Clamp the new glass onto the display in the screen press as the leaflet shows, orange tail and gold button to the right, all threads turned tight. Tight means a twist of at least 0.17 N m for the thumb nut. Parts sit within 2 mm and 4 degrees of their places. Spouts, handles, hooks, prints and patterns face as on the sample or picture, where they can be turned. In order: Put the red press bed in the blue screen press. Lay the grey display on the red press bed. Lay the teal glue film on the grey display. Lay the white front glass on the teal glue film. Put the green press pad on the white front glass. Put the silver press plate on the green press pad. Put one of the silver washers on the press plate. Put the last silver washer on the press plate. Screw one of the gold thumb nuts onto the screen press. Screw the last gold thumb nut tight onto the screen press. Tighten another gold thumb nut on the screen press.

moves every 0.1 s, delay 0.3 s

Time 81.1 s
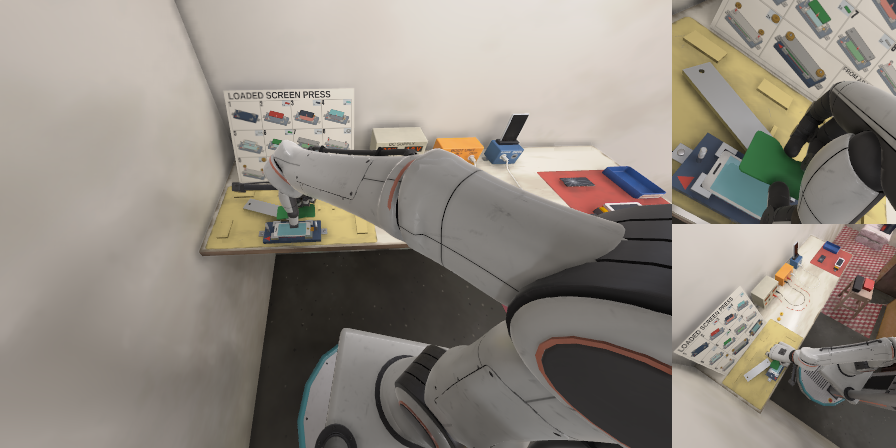C551 R463629359494600494493505600018t524538655i524595657m509561603r486558592l470556583e535528255

R501507499
hold
hold
R498501500499501500500
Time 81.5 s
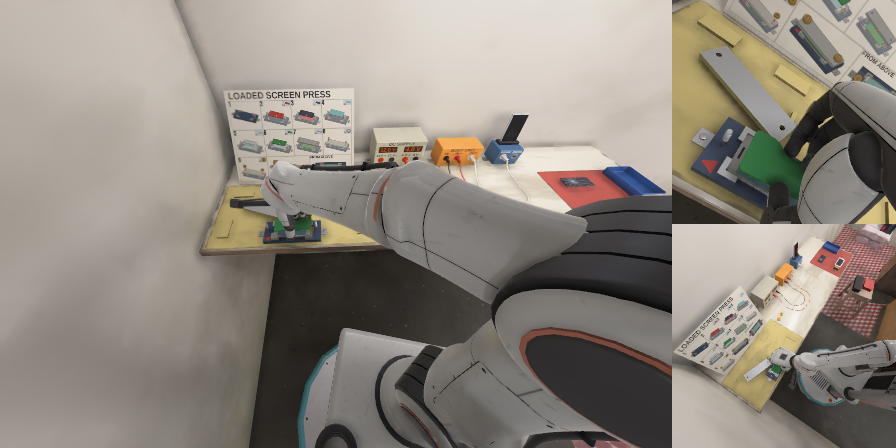C551 R461637355493599492494508600018t524538655i524595657m509561603r486558592l470556583e534528256

R495503500499502500500
R496504499500501498500
R499503499501500497500
R500501500501500498500
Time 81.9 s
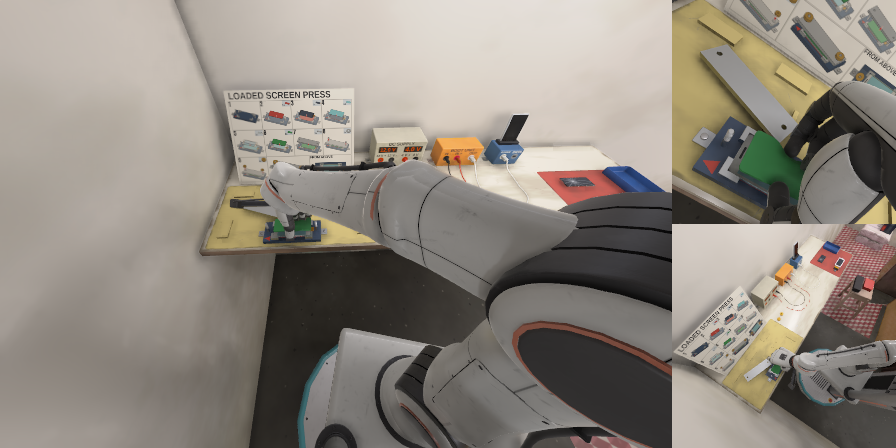C551 R460638355493599491495508600018t524539655i524595657m509561603r486558592l470556583e533528257

hold
hold
hold
R501500499500500498500t500501500i500499500
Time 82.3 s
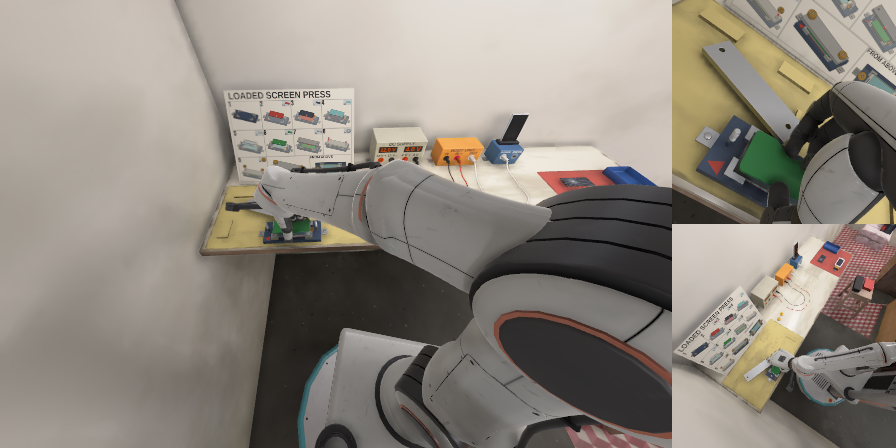C551 R460639355496600492496508600018t524539655i524595657m509561603r486558592l470556583e531528259

R500500499500500496500t500501500i500499500
Rt500499500i500501500
Rt500498500i500502500
Rt500497499i500502499
Rt500498499i500502499
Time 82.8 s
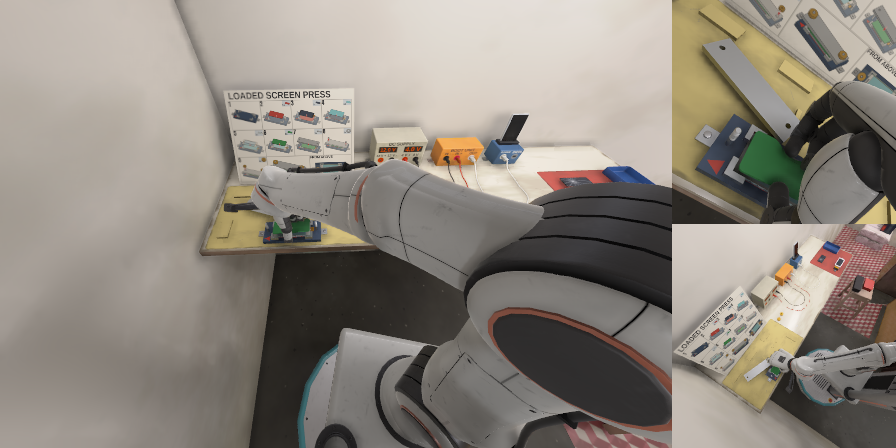C551 R460640355499600492496508600019t524538656i524595657m509561603r486558592l470556583e530528259

R501500500t498494502i499505501m500500501r500500501
Ri499505502l500500501
R501501500501500500500m500500501r500500502
R501501501503500500500t500499500i500500501m500500501l500500501
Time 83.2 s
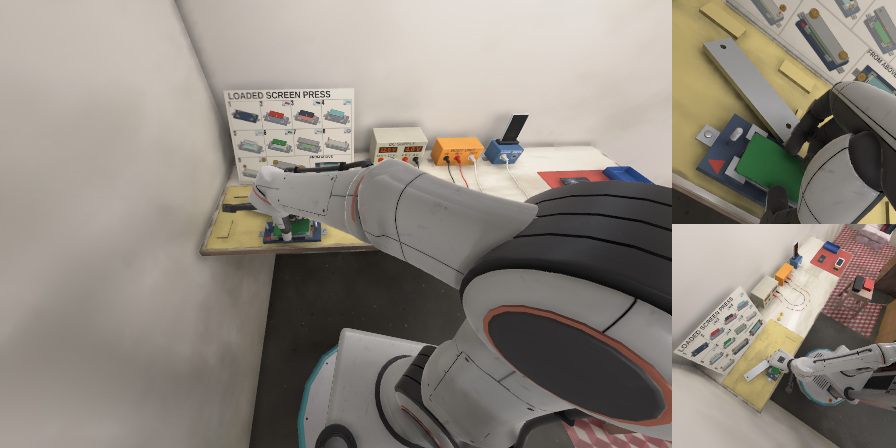C551 R460640355500600492496508600025t524534655i524599657m509561604r486558592l470556583e530528260

R501501501504500500500t501501500i500499500
R501500501504500500500
R500500499504500500500t500501500
R500499498503500501500
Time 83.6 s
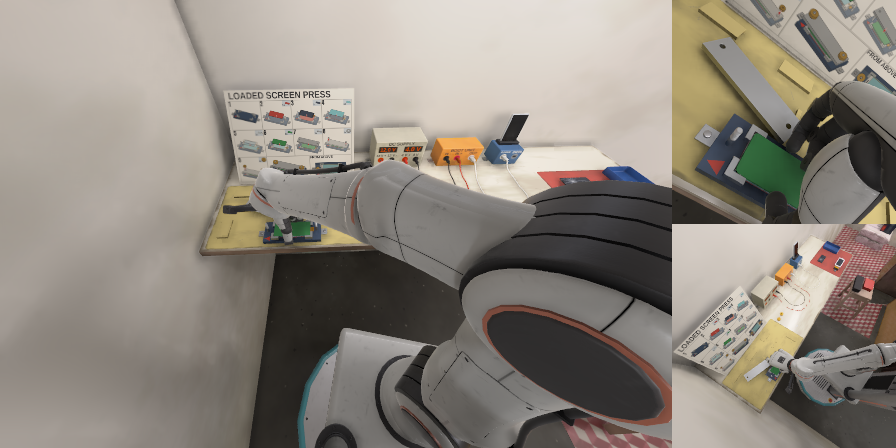C551 R460640356500600493496507600032t522529658i523604659m509561604r486558593l470556584e530528260

R501496498
R501491499
R501483499
R501477499
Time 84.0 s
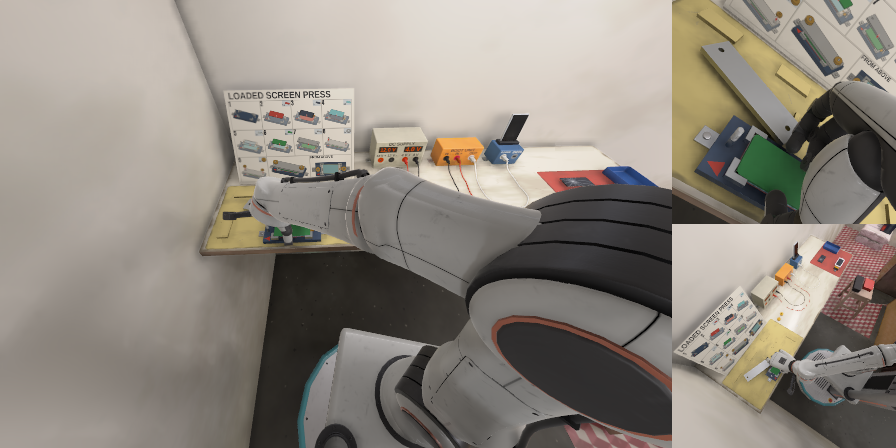C551 R459640356500600499496501600030t523530657i523603659m509561605r486558594l470556584e531528258

R501476499
R501480500
R500488500
R501496500
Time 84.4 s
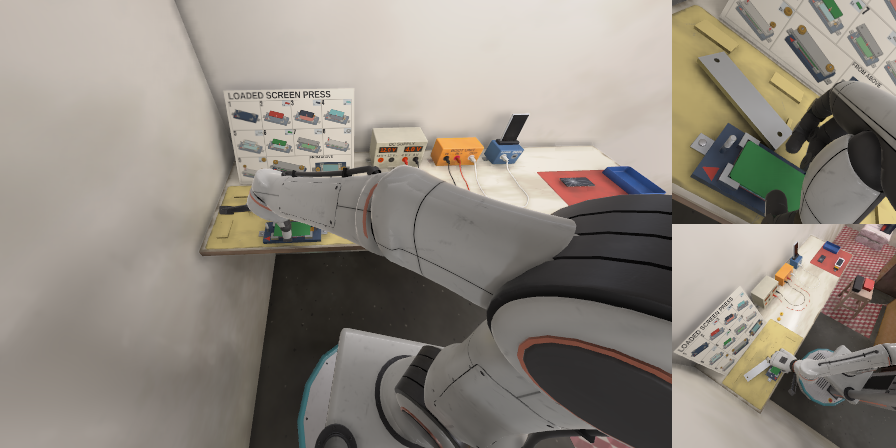C551 R460634356499600500496500600030t523530657i523603659m509561605r486558594l470556584e533528256

hold
hold
R496497504500501500500
R491495510500502500500
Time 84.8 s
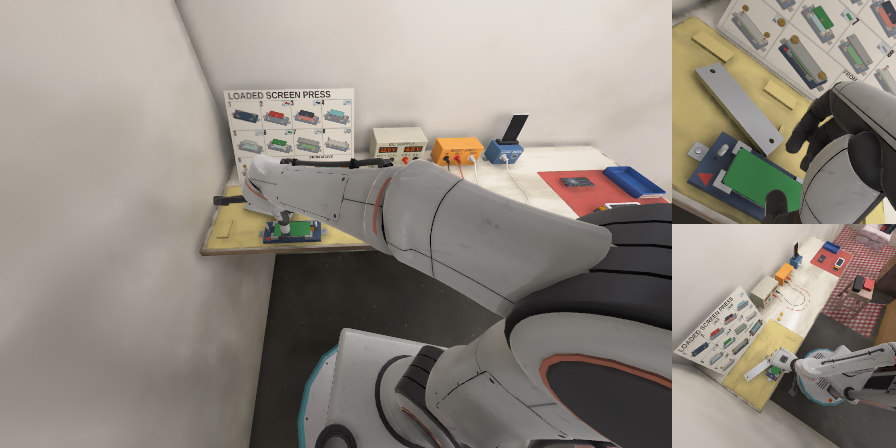C551 R459629356499600500496500600030t523530657i523603659m509561605r486558594l470556584e535528255

R484496517500505500500
R478498523500508500500
R474500527500511500500
R472501530501512500500
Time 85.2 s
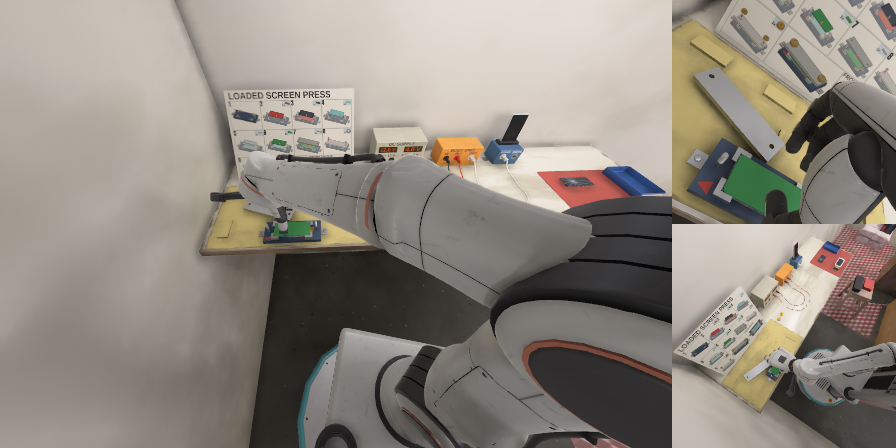C551 R457628358500600499497501600030t523530657i523603659m509561605r486558594l470556584e532528257

R472505530501512500500
R474511527501512500500
R482519520501510500500
R490522511501508500500
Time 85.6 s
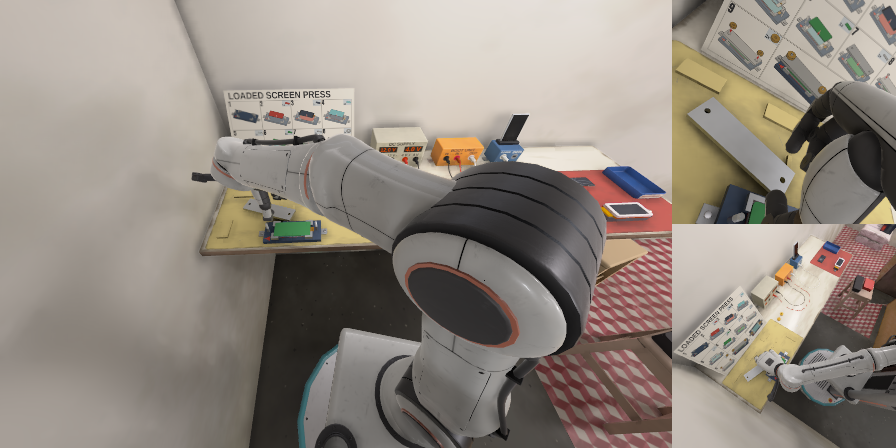C551 R446627370500600499513501599030t523530657i523603659m509561605r486558594l470556584e519532269

R497519504
R500513501501501501500
R501506499
R501501499
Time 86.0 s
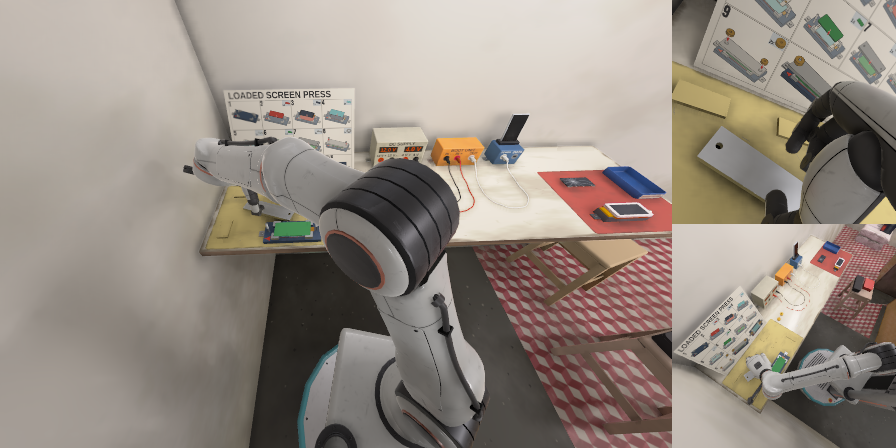C551 R438635379501600499529501596030t523530657i523603659m509561605r486558594l470556584e506539280

hold
hold
R501502498501501500500
R501506497
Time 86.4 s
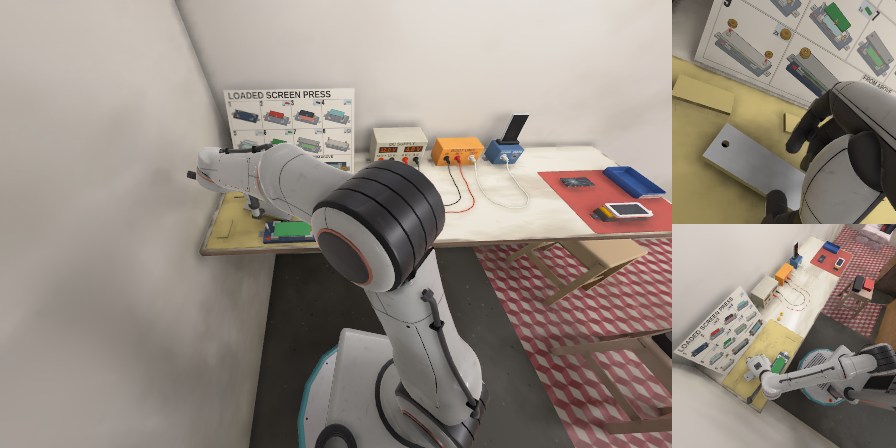C551 R437639380500600499530501596030t523530657i523603659m509561605r486558594l470556584e505540281

R501508498500501500500
R501508499
R501507499
R501506499
